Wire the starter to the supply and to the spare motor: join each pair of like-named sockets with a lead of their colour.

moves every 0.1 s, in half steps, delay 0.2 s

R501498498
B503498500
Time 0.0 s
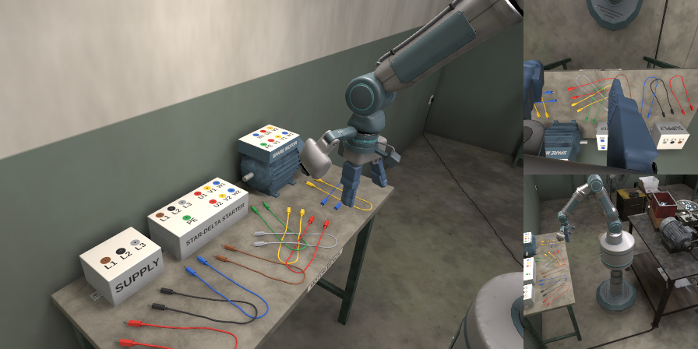C531 R559613414500600500417500445090e611487365

B512494500
R503498502 B524489500
B535483500
B544478500
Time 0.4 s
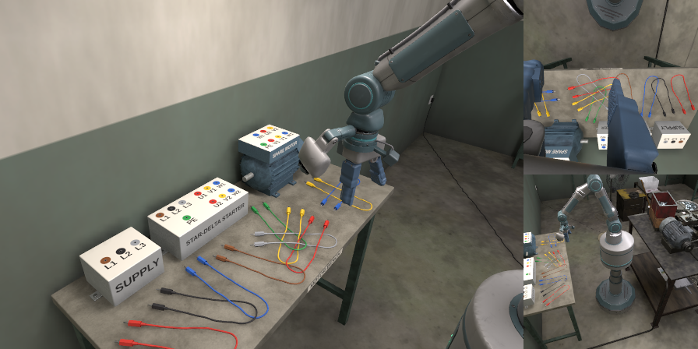C531 R558613417501600500417500445090e610487367

B551475500
B555473500
B557472500
B556473500
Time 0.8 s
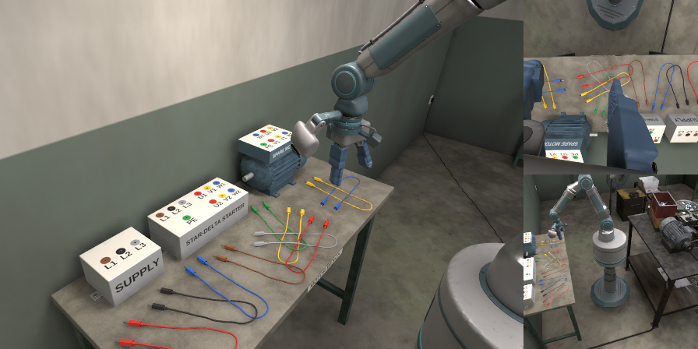C531 R556613439501600500417500445090e608487387

B553475500
B547477500
B538481500
B528486500
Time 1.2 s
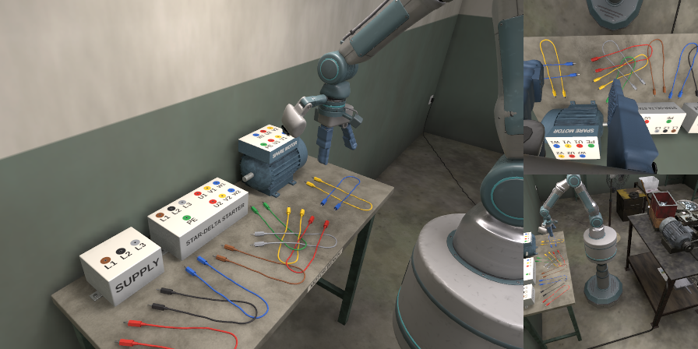C531 R552613465501600500417500445090e605487413

B516492500
hold
hold
hold
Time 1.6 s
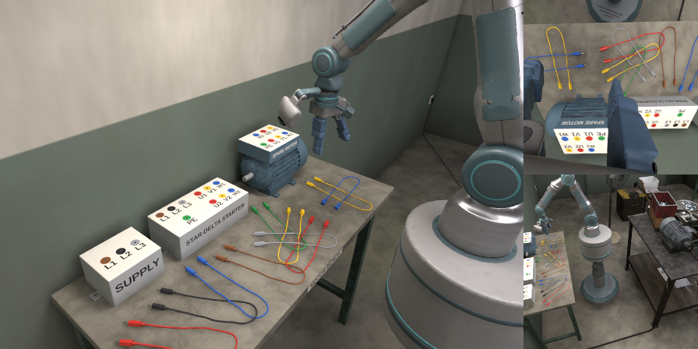C531 R551613477500600499417500445090e603487427

hold
hold
hold
hold
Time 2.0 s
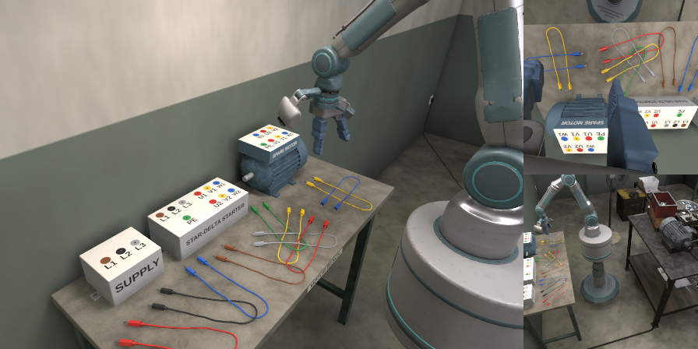C531 R551613476501600500417500445090e603487427

hold
R501504498e498508503
R503518500e498522503
R503534500e498536503
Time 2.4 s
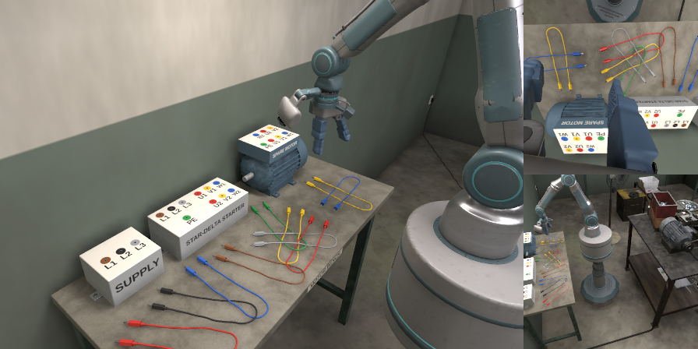C531 R551613476501600500417500445090e603487427

R503546500e494544505
R501550498e493546507
R501544498e495544504
R502538497e499542502
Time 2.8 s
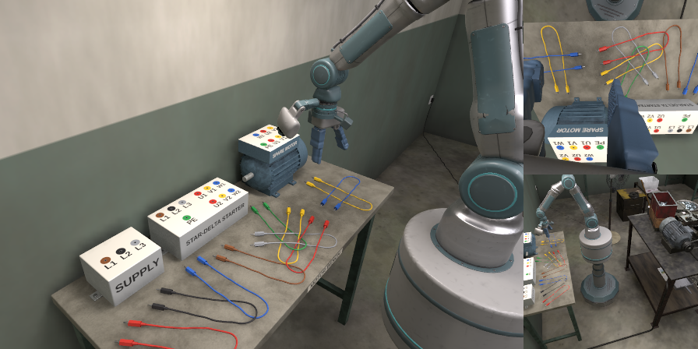C531 R551622476501600500417500445090e603494428

R504536498e499542502
R503538500e498542503
R500538500e498542503
R501538498e499542502
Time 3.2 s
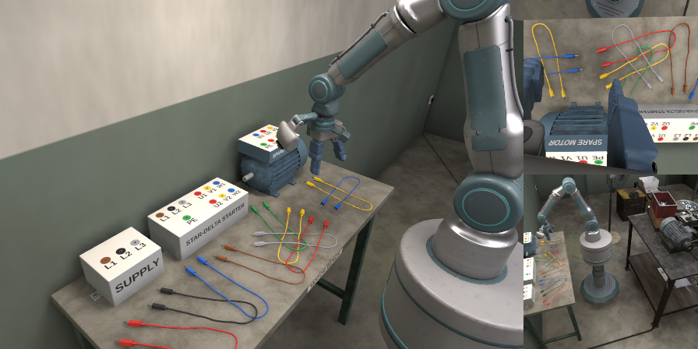C531 R551631476501600500417500445090e602503428

R501530498e502540497
R503516500e505530496
R503502500
hold
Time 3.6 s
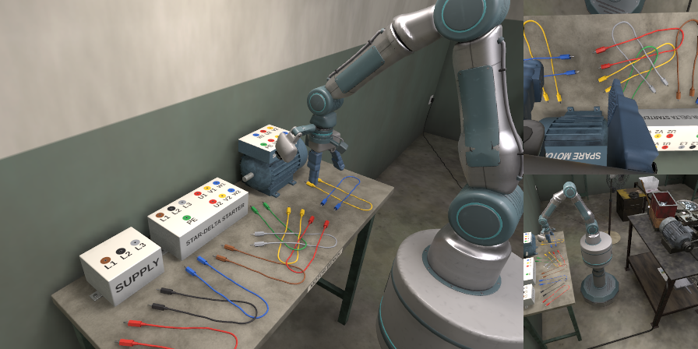C531 R551639476501600500417500445090e602511428

hold
hold
R500496497500498500460
R486486485503494500460
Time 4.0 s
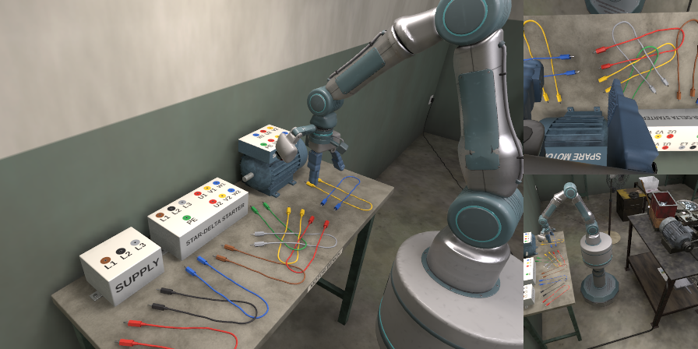C531 R551639476501600500417500445090e603513427

R469476471504486498460
R455476459509468494500
R449484455516454491460
R448492456518448491477
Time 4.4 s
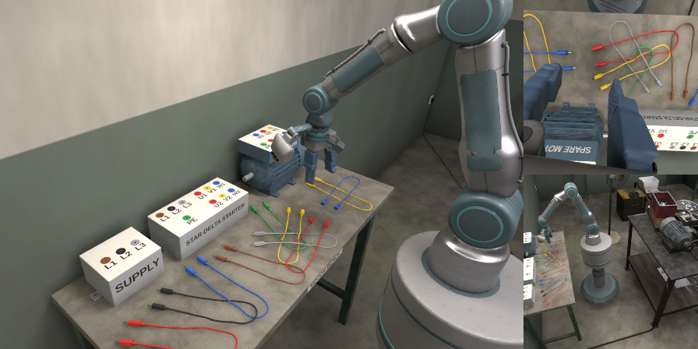C531 R546636473502600502421503438058e603512425

R451496459518446488500
R454496461518446488500
R453496462518446488500
R455496464521448488500
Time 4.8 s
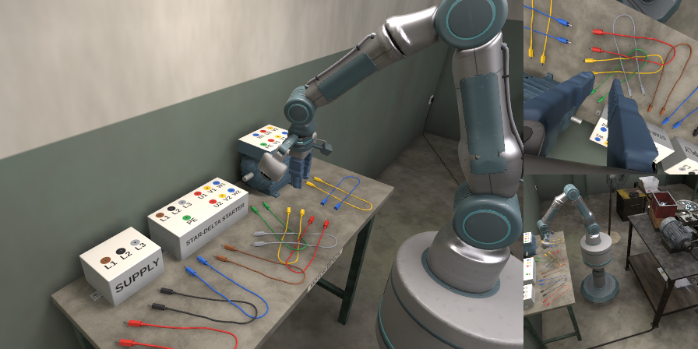C531 R535634464507598518452519414027e598513419

R456498465521448488500
R457500463521448488500
R458500466521448488500
R458498466524450487500
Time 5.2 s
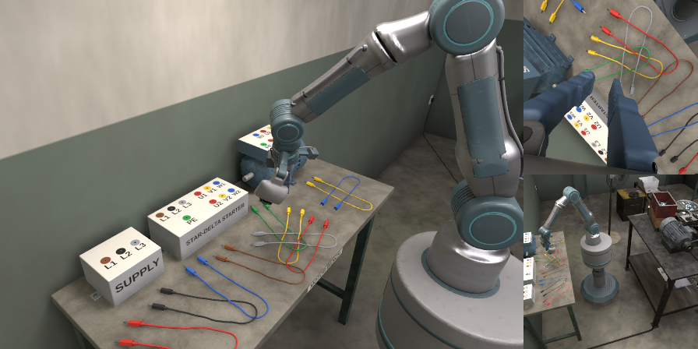C531 R525634456506593535491536407027e592514414

R458498466524450487500
R458500466524448487500
R458500466524448487500
R456500465524450487500
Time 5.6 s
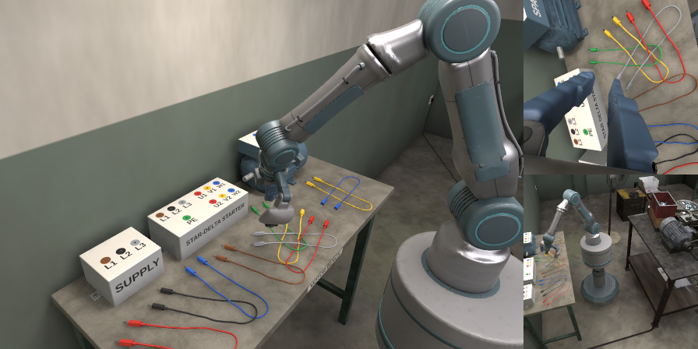C531 R515634449499585552530550419027e586516408

R455500466525450488500
R454500465525450488500
R455502464526450487500
R453500462526450487500
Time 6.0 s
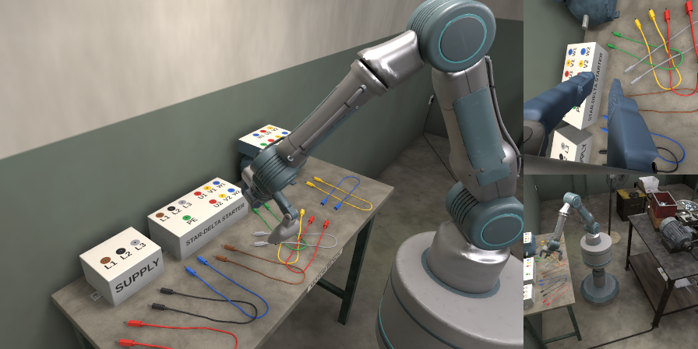C531 R504635442485575564562558446027e581518402

R454502461527450489500
R453502460527450489500
R453504460528450488500
R451506459530452489500
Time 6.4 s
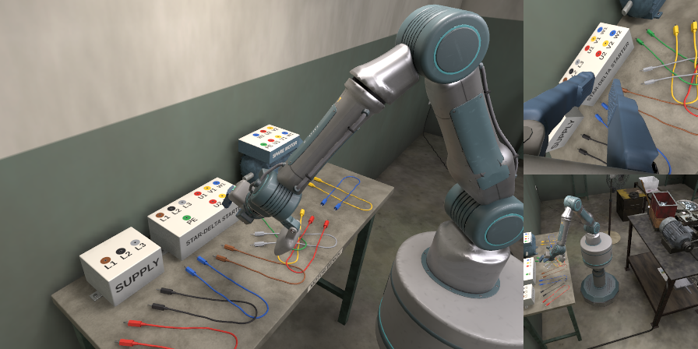C531 R494636434467564569580557485027e576521396

R449508457528452491500
R446508455528450491500
R445508452528450491500
R444512451527450492500
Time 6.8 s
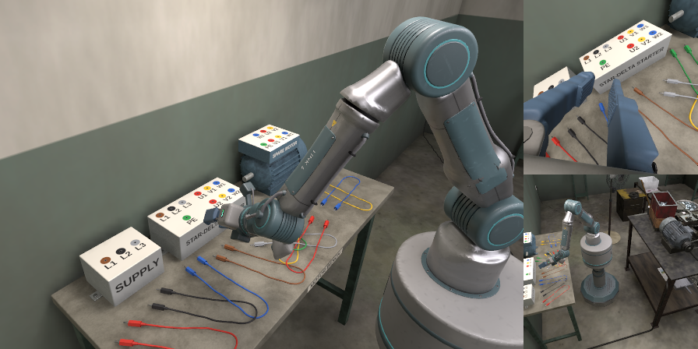C531 R482638425448553566583548527027e571526392

R441514449529450493500
R440520446529450493500
R437524444528450495500
R435530443529448496500
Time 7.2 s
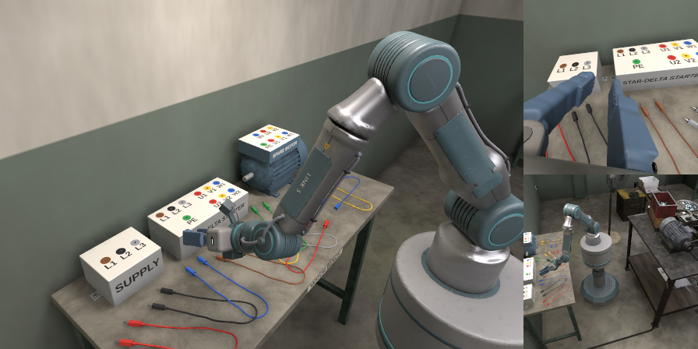C531 R469641415428545554569533565027e564531389

R435540443529448496500
R440562443528450495500
R446578448526454494500
R464580465521464495500
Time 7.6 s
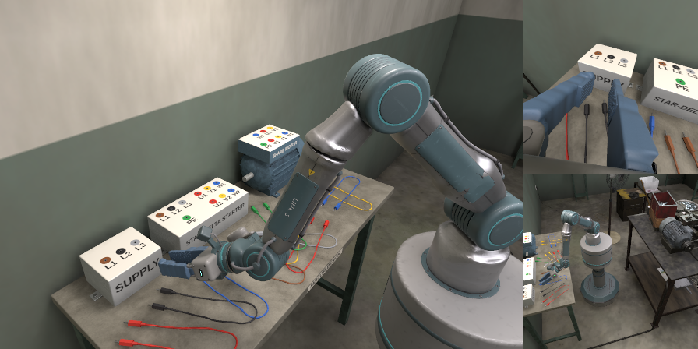C531 R454649402414538533540513591027e555540388

R483570483513476495500
R496550495507488497500
R503528500
R503510500
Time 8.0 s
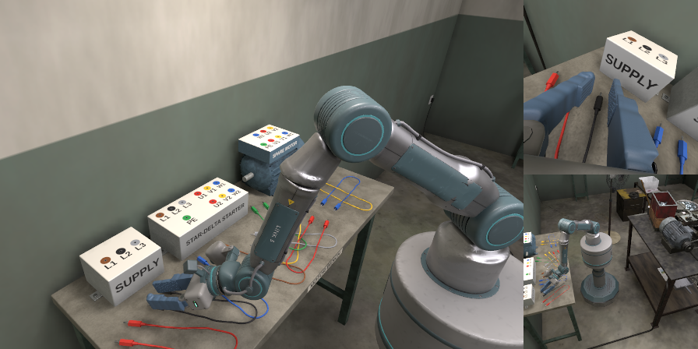C531 R447666395410539518519498598027e545553389

R502500501
hold
hold
hold
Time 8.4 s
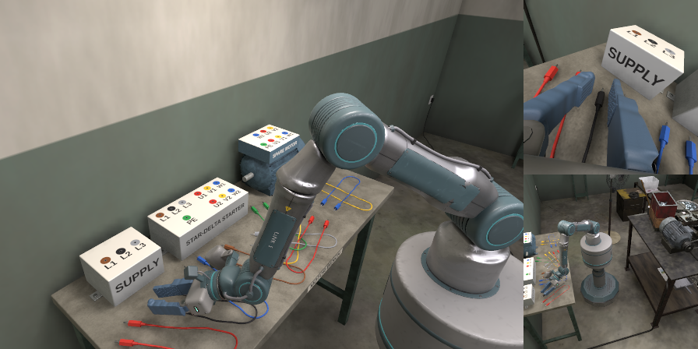C531 R447669395410539517518498598027e543557389

hold
R503496500
R506494499
hold
R503494500
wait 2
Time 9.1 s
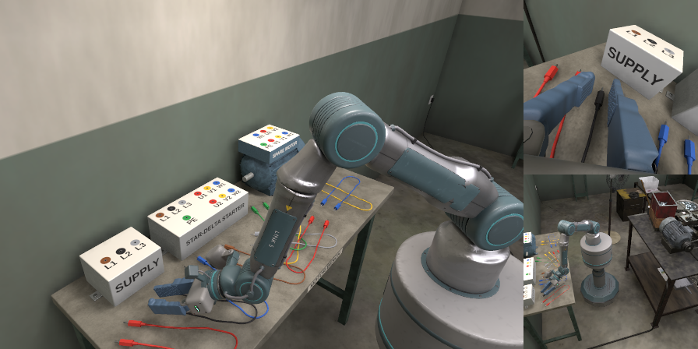C531 R447669395410539517518498598027e543556389

R502500497500500500494
R502504494
R501512496
R503518500
R504520501
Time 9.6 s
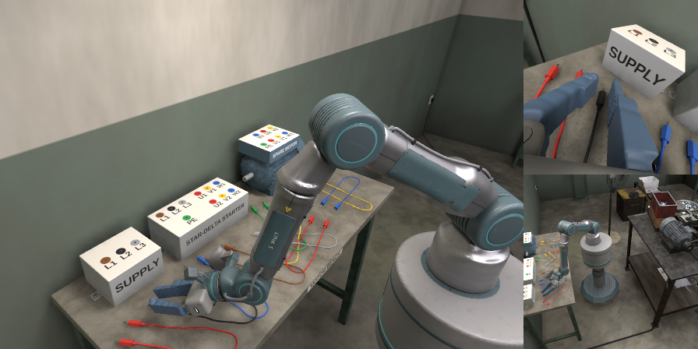C531 R447669395410539517518498598021e542557389

R503516500
R501512498
R503508500
R503502500
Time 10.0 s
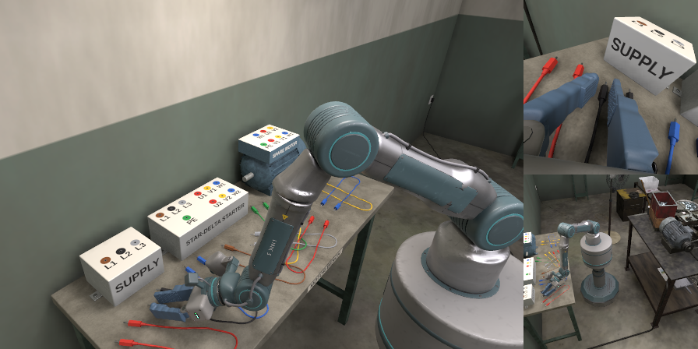C531 R447674395410539517518498598021e541560389

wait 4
R503500500
R503502500500500500479
hold
hold
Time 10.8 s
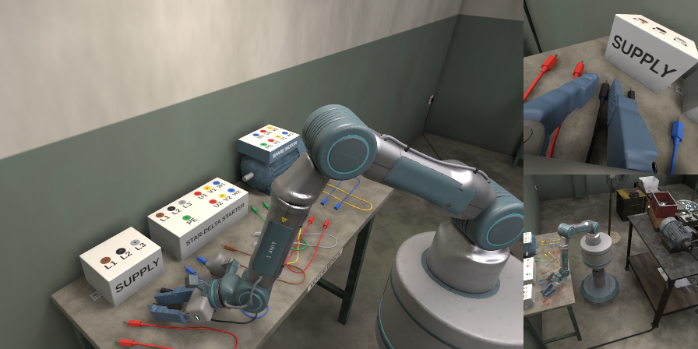C531 R447675395409539517518498598021e540562389

hold
hold
hold
R504498501
R504472501497504500500
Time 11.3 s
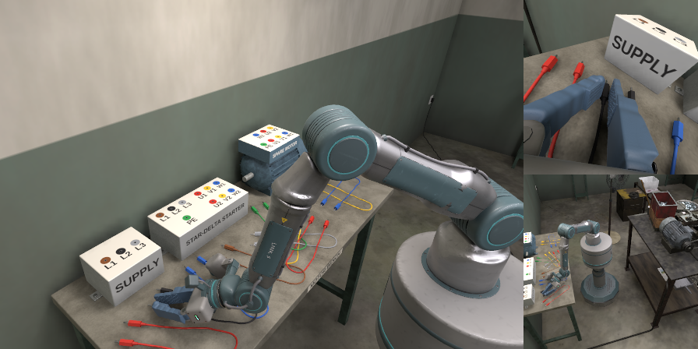C531 R447675394409539517518498598012e540562389

R509442501492508504500
R516408501482522512500
R528394505470534518500
R538396505465542522500
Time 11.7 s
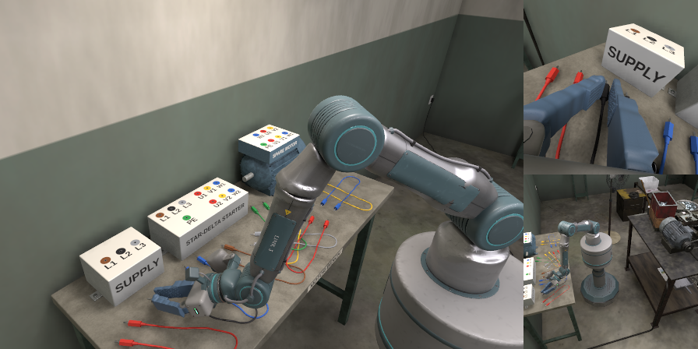C531 R448667395409537520523503597011e542557388

R544406506462544523500
R547416506461544524500
R549424507463542525500
R550432505463542525500
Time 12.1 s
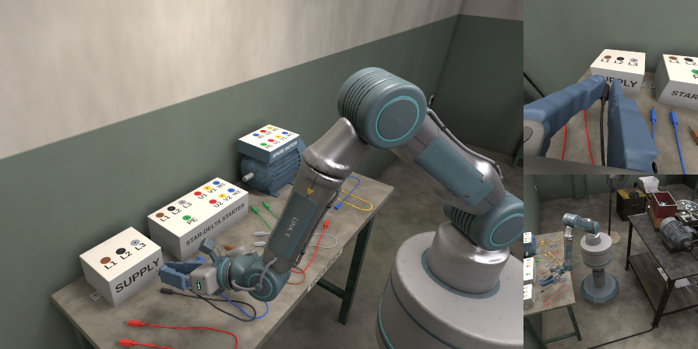C531 R456647396413531537547533582011e553544383

R550434505463542525500
R545438505462542527500
R544440506463542528500
R543442505463542528500
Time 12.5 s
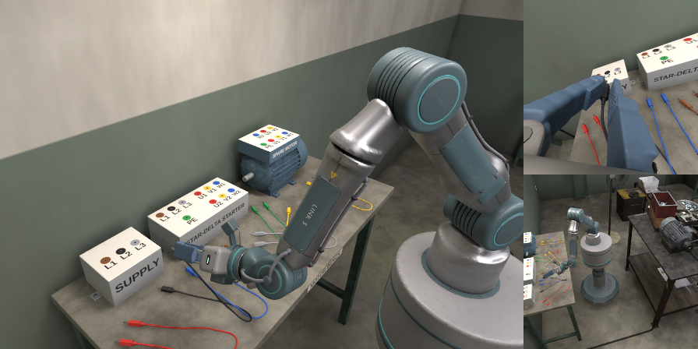C531 R466632397421528555558562552011e563535379

R542444503463540528500
R539446503463540528500
R537446504465540529500
R534448504465540529500
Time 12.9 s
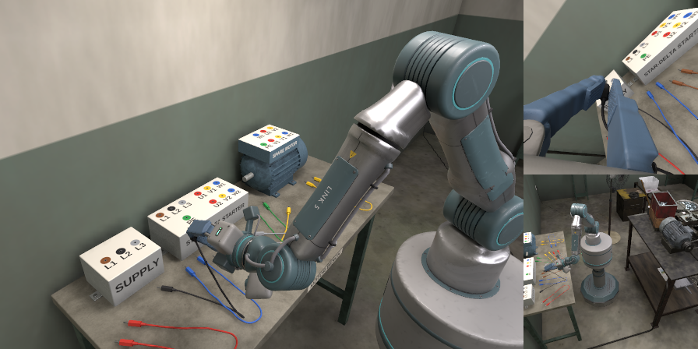C531 R474621398433530568553584515011e571528377

R533450501463540528500
R530448502463540528500
R530450502463540528500
R528450502463538528500
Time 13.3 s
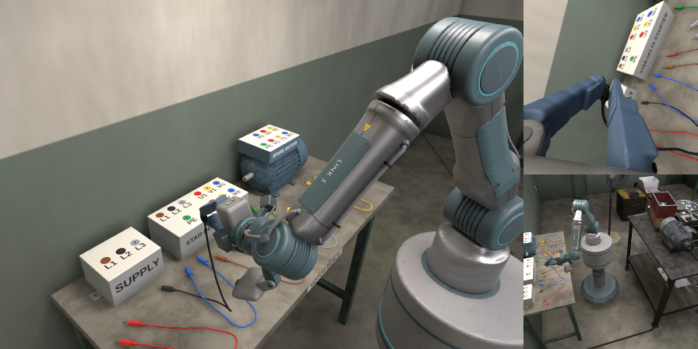C531 R481611399448537577532592478011e578524378

R526450501463538528500
R523450502463540525500
R522450500463540525500
R520448499463540525500
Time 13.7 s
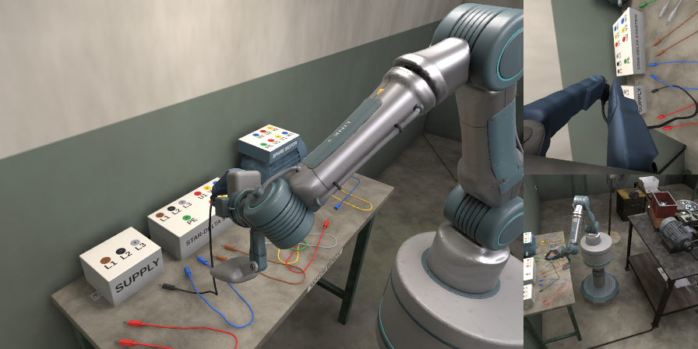C531 R487601399462549578502585447011e584519381

R521448498463540525500
R518446498463538525500
R517444497461538524500
R514442498460538523500
